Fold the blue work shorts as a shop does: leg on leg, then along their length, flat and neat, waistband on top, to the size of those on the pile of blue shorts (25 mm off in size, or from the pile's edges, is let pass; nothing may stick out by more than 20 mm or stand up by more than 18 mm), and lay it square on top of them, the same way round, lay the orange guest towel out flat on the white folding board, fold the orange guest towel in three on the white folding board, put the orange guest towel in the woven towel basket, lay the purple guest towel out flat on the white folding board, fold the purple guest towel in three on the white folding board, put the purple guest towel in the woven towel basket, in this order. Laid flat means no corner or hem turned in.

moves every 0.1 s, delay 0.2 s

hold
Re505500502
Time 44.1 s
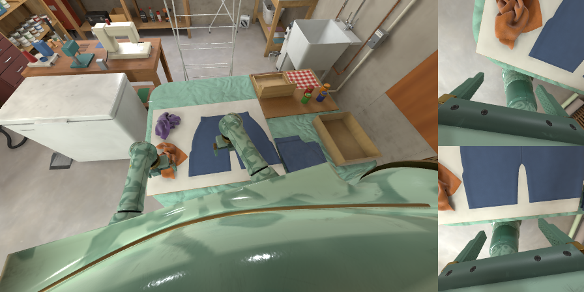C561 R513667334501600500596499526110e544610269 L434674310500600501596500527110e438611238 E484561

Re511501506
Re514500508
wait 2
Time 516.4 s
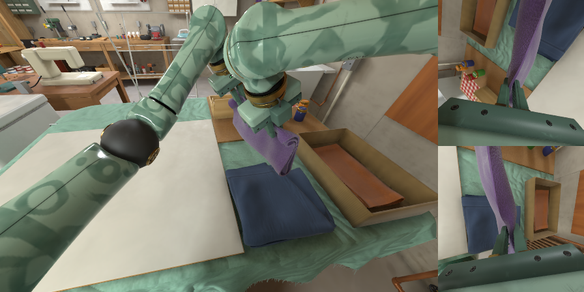C542 R537557327542586529580450533012e582499289 L521556365546587519420550466008e461545302 E500542

B511432475
B510433476
B510436477
B510439478
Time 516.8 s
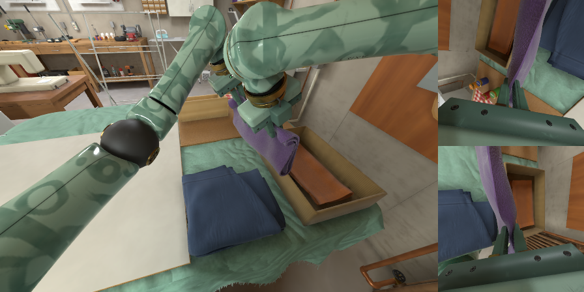C542 R537557327542586529580450533012e582499289 L521556365546587520420550466008e461545302 E500542

B509443479
B508447481
B508451482
B507457484
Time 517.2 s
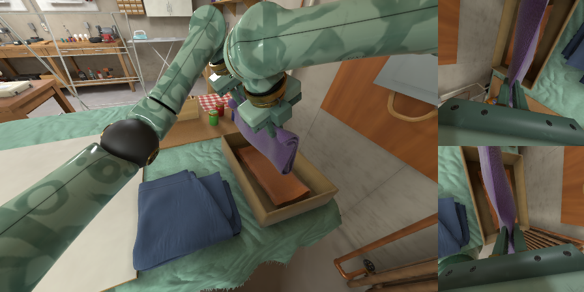C542 R537557327542586529580450533012e586499289 L521556365546587520420550466008e465545303 E500542

B506463486
B506468489
B505474491
B503481493
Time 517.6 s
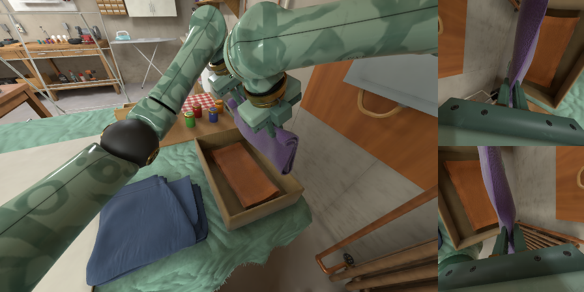C542 R537557327542586529580450533012e582499289 L521556365546587520420550466008e461545302 E500542

B502488495
B501494498
hold
hold
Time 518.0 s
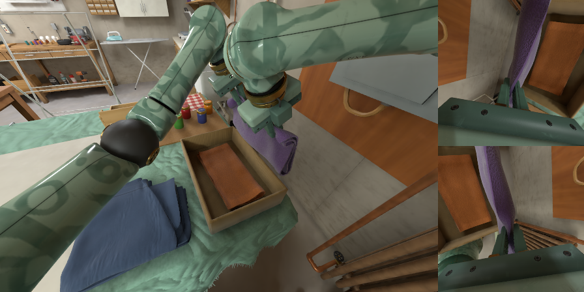C542 R537557327542586529580450533012e582499289 L521556365546587520420550466008e461545302 E500542

hold
hold
hold
hold
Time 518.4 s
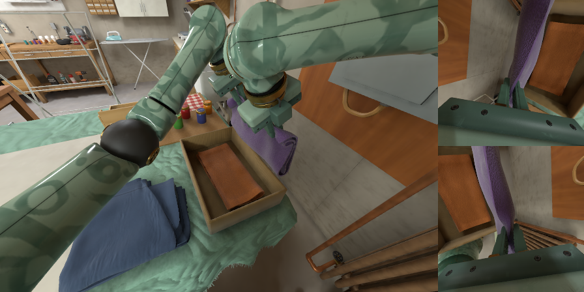C542 R537557327542586529580450533012e582499290 L521556365546587520420550467008e461545303 E500542

hold
hold
hold
hold
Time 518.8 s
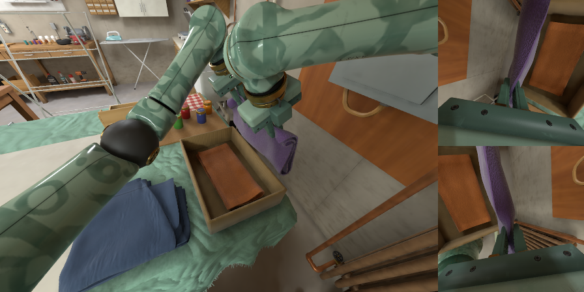C542 R537557327542586529580450533012e582499290 L521556365546587520420550467008e461545302 E500542

hold
hold
hold
hold
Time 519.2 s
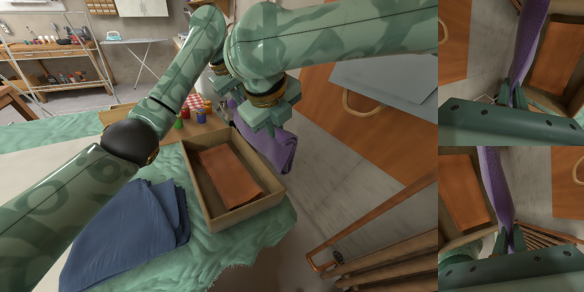C542 R537557327542586529580450533012e582499290 L521556365546587520420550467008e461545302 E500542

hold
hold
hold
hold
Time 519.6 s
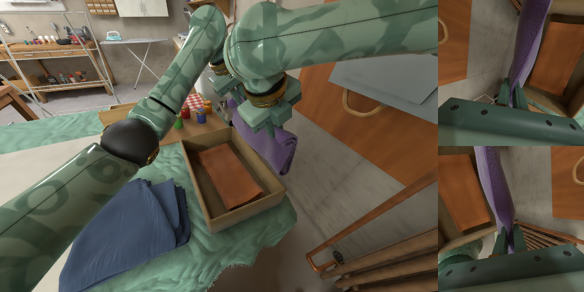C542 R537557327542586529580450533012e582499290 L521556365546587520420550467008e461545302 E500542

hold
hold
R499500500 L499500500
R497505504 L496505504
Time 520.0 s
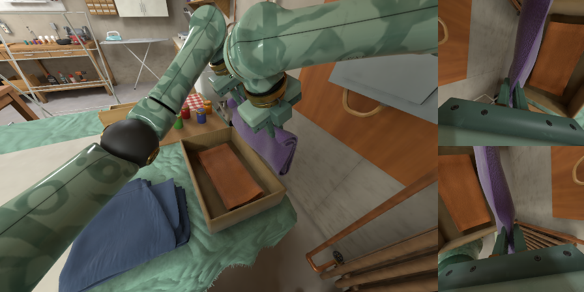C542 R537557327542586529580450533012e582499290 L521556365546587520420550467008e461545302 E500542

R494510508 L492510508
R492513510500499499500 L490513509
R493513510 L491514509500499499500
R494513509 L492513508
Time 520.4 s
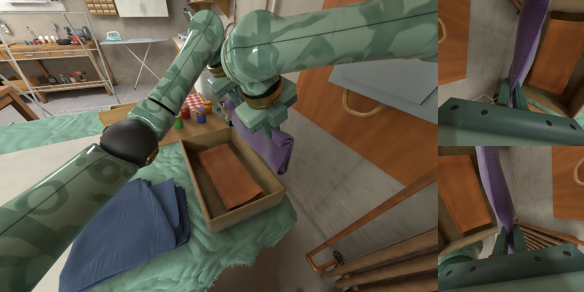C542 R536559329542586529580450533012e581501291 L520558367546587520420550467008e460546303 E500542

R494514508501499500500 L493513507
R495514506 L494513506501499500500
R496514505 L495514505
R497514504 L497514504
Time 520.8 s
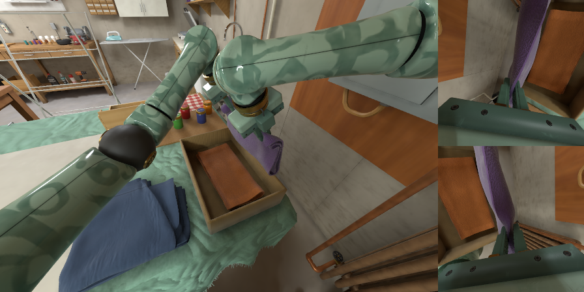C542 R533565333542586530579449534012e577506295 L516565371547586520421551466008e458549303 E500542

R498514502500499500500 L498515502500500499500
R500515500 L500515501
R501516499501500499500e502513505 L500516500
R502517500 L501517500501500500500
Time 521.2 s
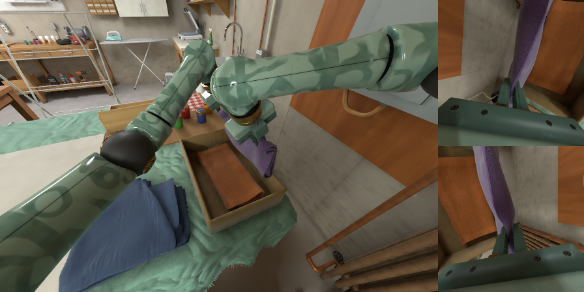C542 R531572335542585530578449535012e576510297 L515571373547586521422551465008e457553303 E500542

R502518501 L502518500
R502518500 L503518500
R503518500 L503518500
R503518500 L503518500500500499500
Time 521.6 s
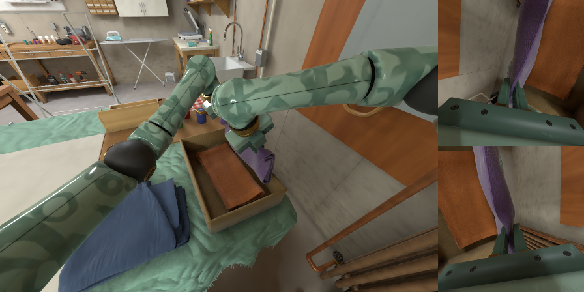C542 R532580336543585531578448535012e576516299 L515579373547586521422552465008e457558302 E500542

R503518501 L503517501
R502517501500500499500 L503517501
R502515500 L502515500
R502513500 L501513500501500500500
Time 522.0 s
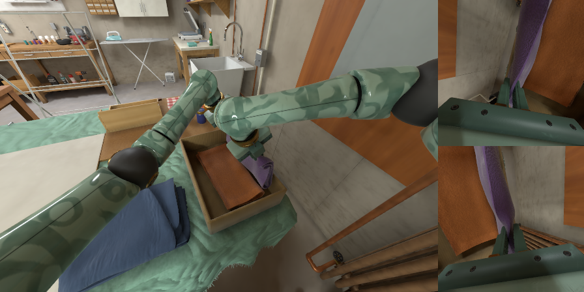C542 R533588336543585531578448535012e577522301 L516588374548585521422552465008e457561301 E500542

R501511499 L500511500
R498509498500500501500 L498509498500500501500
R494507497499500503500 L495507497499500502500
R491506495499500503500 L491506496499500503500
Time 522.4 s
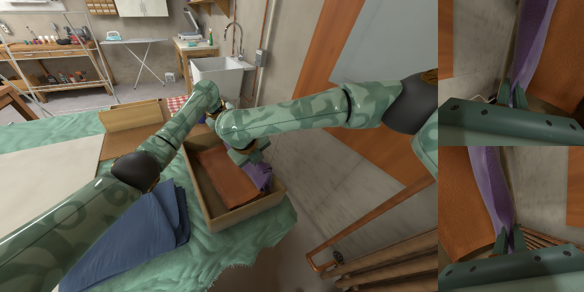C542 R534595336544585531577447535012e577526302 L517594374548585522422552465008e457564300 E500542

R489506494499500503500 L488506494499501504500
R488506494499500504500 L487506493498501504500
R488505494498501504500e497510502 L488505494498500503500
R489506494498500504500e497511502 L489506494498500504500
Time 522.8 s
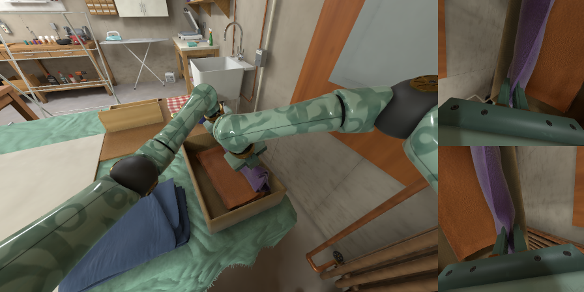C542 R531598335540587530579451536012e575528303 L514597373545587521421549464008e455567299 E500542

R490507495498500504500e499507501 L490507495498500505500
R490507495498500505500 L491506495498500505500
R490507495498500505500 L490507495498501505500
R491507495498500505500 L490507495498500505500
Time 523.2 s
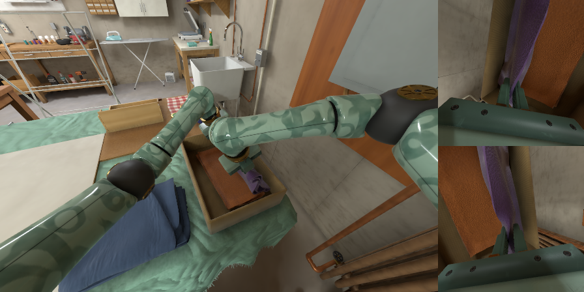C542 R526601333535590527582457537012e575532303 L509601370539590518418543463008e453569299 E500542

R490507494498500505500 L490508495498500505500
R491507495498500505500 L491508495498500505500
R492508495498500505500 L492507496498500505500
R495505497 L495504497
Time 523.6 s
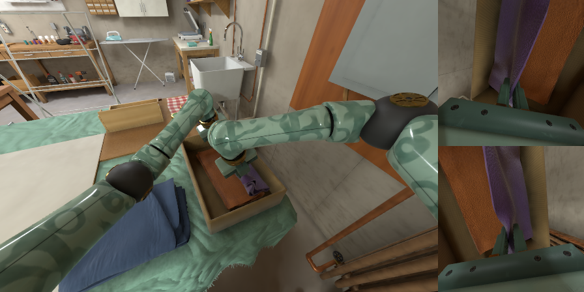C542 R521605331528593524585464538012e574535304 L504604368532594515415535462008e452570299 E500542

L498500498499500501500
L499499499
hold
hold
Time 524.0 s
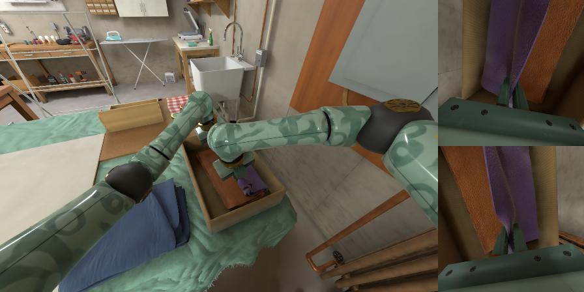C542 R519607330524594523587469539012e574537304 L502606367528595513413531461008e452571298 E500542

hold
R499500499499500501500 L499500499
R496504497499500503500 L496504497499500502500
R492508496498500504500 L492509496498500504500
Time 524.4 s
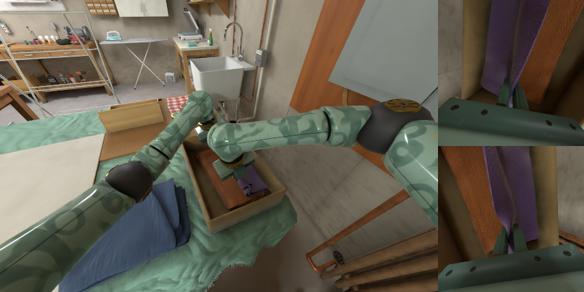C542 R519607330524594522587469539012e575537304 L502606367528595513413531461008e452570299 E500542

R491510495498500505500 L491510496498500505500
R490509495498500505500 L490509495498500505500
R491509495498500505500 L491508495498500506500
R492508496498500505500 L491508496498500505500
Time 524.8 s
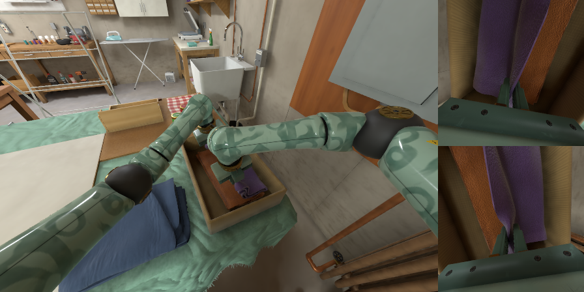C542 R516610328519596520588474540012e575541304 L499610366524597511412526460008e452571298 E500542

R493508496498500505500 L492508496498500504500
R492507496498500504500 L492508496498500504500
R492507496498500503500 L492507496498500504500
R493506496499500503500 L493505496499500503500
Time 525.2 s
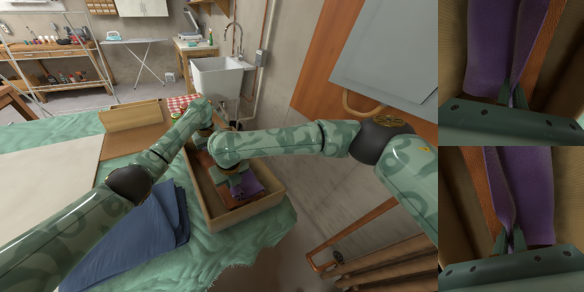C542 R512614326512598517590482540012e575545304 L495613364517598508410519460008e451573298 E500542

R496503497 L496503497499500502500
hold
hold
hold
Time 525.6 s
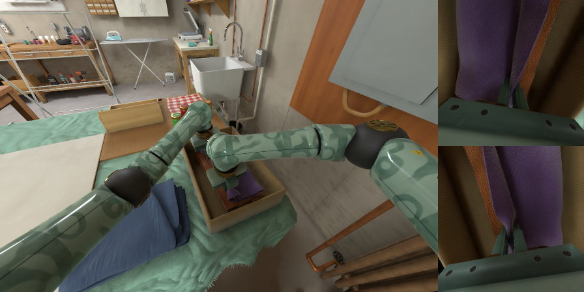C542 R510617325509598516590485540012e574547304 L493616363513599506410514459008e450574297 E500542

hold
R499500499499500502507 L499500499500500501505
R499500499499500502510 L499500499500500502512
R498499499499500502507 L498499499499500502500
R498499499499500502508 L498498499499500502510
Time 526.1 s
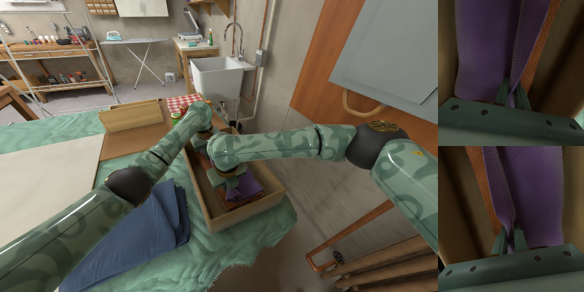C542 R509617325507599515590487541022e575548303 L492616363512599505410513459020e451573297 E500542

R498499498499500502500 L497499498499500502500
R497499498499500503507 L497499498499500503508
R496498498499500503500 L496498498499500503500
R496498498499500503508 L496497497498500503508
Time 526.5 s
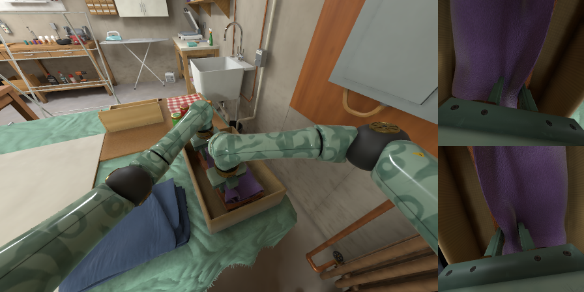C542 R508617325504599513591490541037e575548303 L491616362509600504409510459038e451573298 E500542

R494497497498500503500 L495497497498500503500
R493496496498500504508 L493496497499500504508
R493495496499500504500 L493495497499500504500
R494495496499500503500 L494494496499500503500
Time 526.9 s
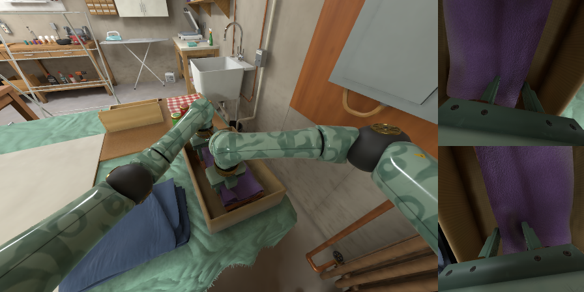C542 R507616324500599511591495541046e576549303 L490615362505600502409505459046e452571298 E500542

R494494497499500503500 L495493497499500503500
R495492497499500502500 L495492498499500502500
R496489497499500502500 L496490497499500502500
R496488498499500502500 L496489497499500502500
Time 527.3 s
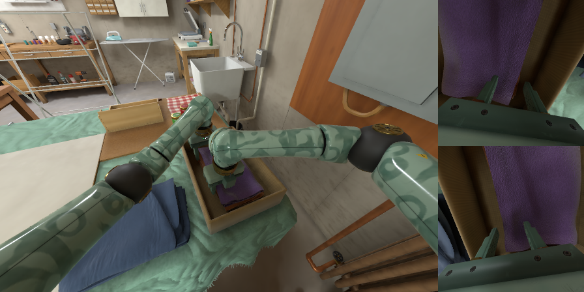C542 R503613323495599509591501541054e577549303 L487613360499600500409499459054e452571298 E500542

R496487498499500502500 L496487498499500502500
R496486498499500502500 L496486498499500502500
R497485497500499501500 L496485497499499501500
R498484497500498499500 L496484497500498500500
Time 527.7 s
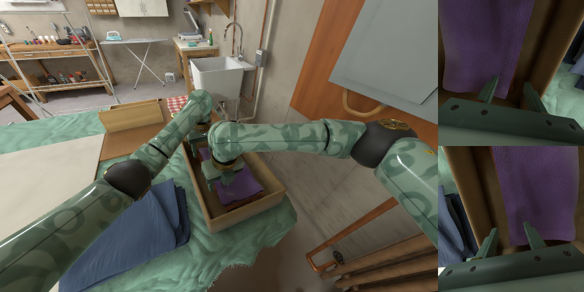C542 R502608322492599508591504541054e577546303 L485608360496600499409496459054e451569299 E500542

R499483497500497499500 L495483498501498499500e490495503
R499482496501497499497 L494482498501497499497e485491505
R500481496501497498500 L495480497500497499500e483487505
R500480495500497498500 L495479496500497498500e483485506
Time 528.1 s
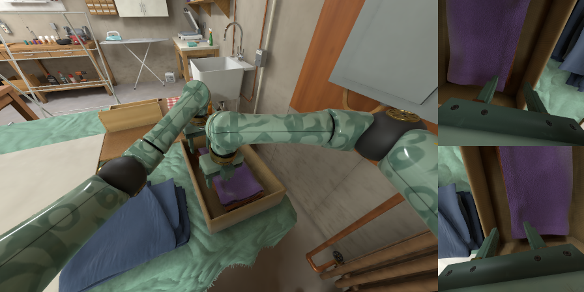C542 R501602321492599508590504544054e576542303 L483601359496600499410496457054e449568300 E500542

R500479495501497499500 L494478496500497498500e481484505
R500477495501497499500 L494478497500497499500e482481505
R501476495500498498500 L494476497500498499500e482478505
R502477494500498499500 L494477497500498499500e483478503
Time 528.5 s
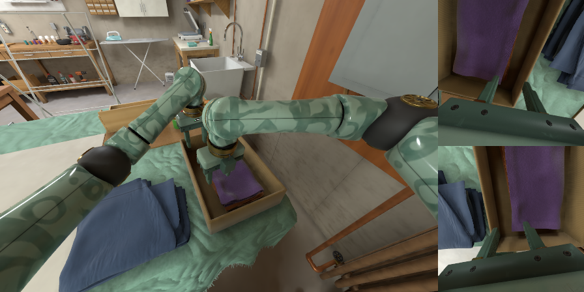C542 R501593319493599509588502548051e576535303 L481593358499600500412499453051e441562303 E500542

R501486496 L496486497500498499500
L499495498
R500500500 L501499500
hold
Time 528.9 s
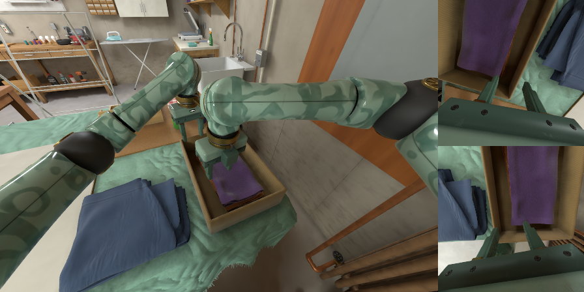C542 R501584317494599509587500550051e576529303 L478584357500600500414500450051e435553304 E500542

R500499499 L500498499
R502496499501499499500 L496495497500499499500
R504492499501497499500 L492492496501497499500
R505490498500497499500 L490489494501496499500e481488499
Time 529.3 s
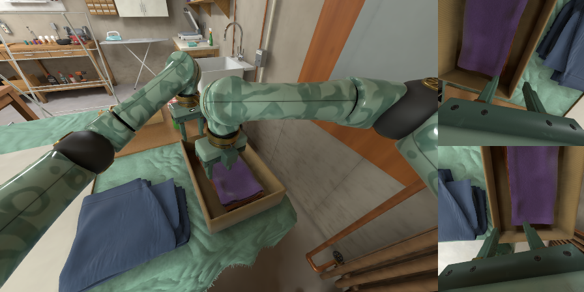C542 R501584317495599509586500550051e576529303 L478583356500600500414500449051e435553304 E500542

R506489498500497499503 L489487493500496499503e478483499
R508487498501496499500 L486485492500495498500
R510486498501496499503 L483484491500494498503
R512483497501495498500 L480481489500493498500
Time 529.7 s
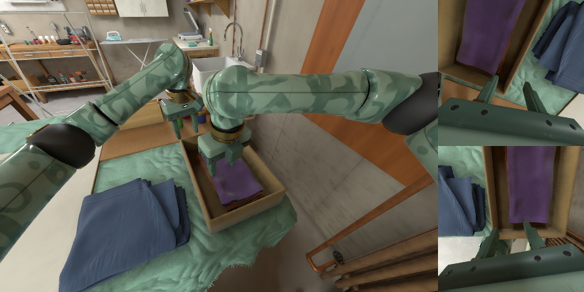C542 R504580317496599510584499555054e577526302 L474578354502600501417502444054e427548304 E500542

R513481497501494498503 L478479486500493497503
R515481497502493498500e513491494 L474478484501492497500
R518481497502492498500e515492493 L471479482501490497500
R522481497502491498500e517493492 L467481479501489497500
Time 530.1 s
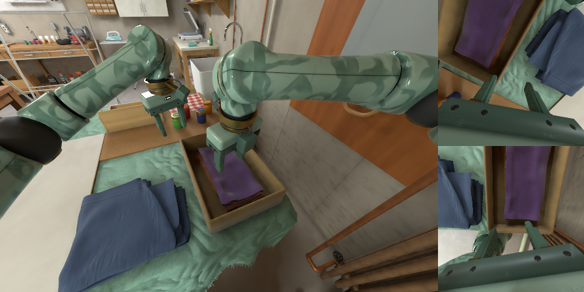C542 R509572316497599511579496561059e582521300 L464570349506600502424506436059e415543301 E500542

R523482497502490497504 L465483478501489497504
R525483498502490497500 L463484476501488497500
R527483498503489498500 L462483475501488498500
R528484497503489498500 L463484474502488498500
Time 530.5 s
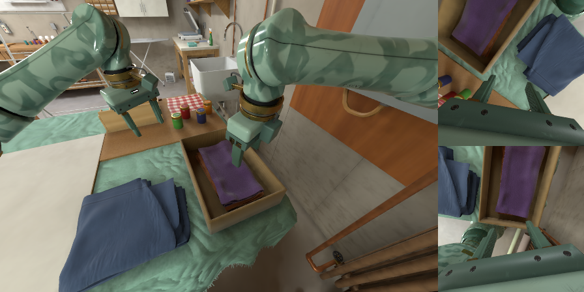C542 R519564315498599514569491572063e590518296 L449562340510599506436511424063e398538293 E500542

R529485498502489498504 L463486473502488498503
R528487499502489498500 L464488473501489498500
R527489499502490497500 L466490475501490498500
R525491499503492498500 L469492477501491499500
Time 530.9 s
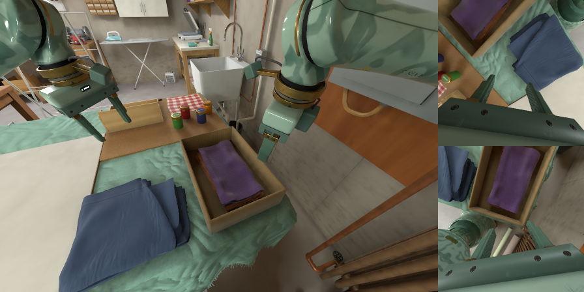C542 R530558314498598518557487581067e601517290 L435557330512599511450515415066e382535279 E500542

R523493499502493498500 L471493478501492499503
R521494499501493498500e516507490 L475495480501493499500
R518495500501494499503 L479497483501494499500
R516497500501495499500 L483498486501495499500
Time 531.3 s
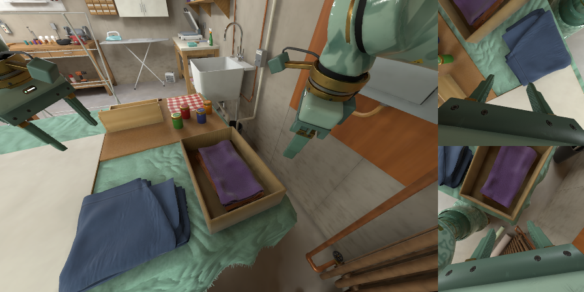C542 R542554314498598521544482588067e610518284 L420553318512598515464519409069e371534264 E500542

R513498499502496499500 L485498488500496499500
R511498499501497499500 L487499489500496500500
R510498500501498499500 L489499491500497500500
L494499495500498500500
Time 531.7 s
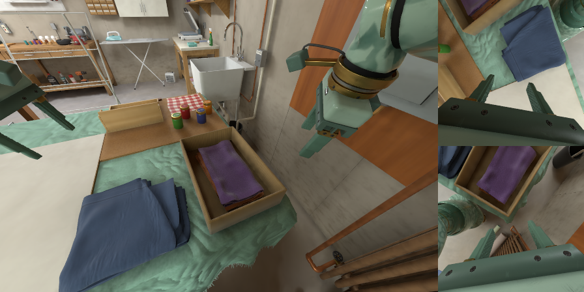C542 R549552314497597523536480591070e615521280 L412552312513598517471520406069e367534254 E500542

R502500500500499500500 L498500498
R500500500 L500500500500500500500
L500500500
hold
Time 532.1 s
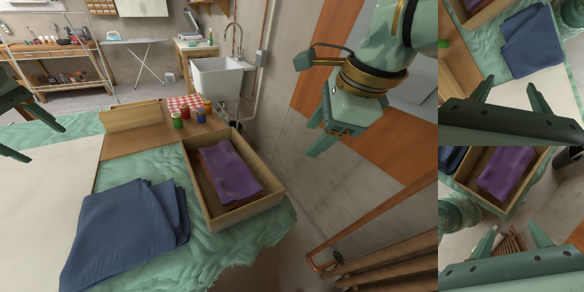C542 R551552314497597523535479591070e617522278 L410552311512598518474521406069e366534250 E500542

hold
hold
hold
hold
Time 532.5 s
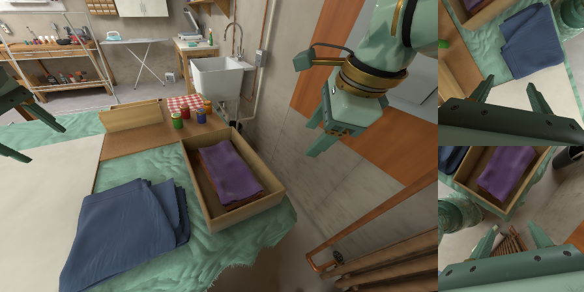C542 R551552314497597523535479591070e617522278 L410552311512598518473521406069e366535250 E500542

hold
hold
hold
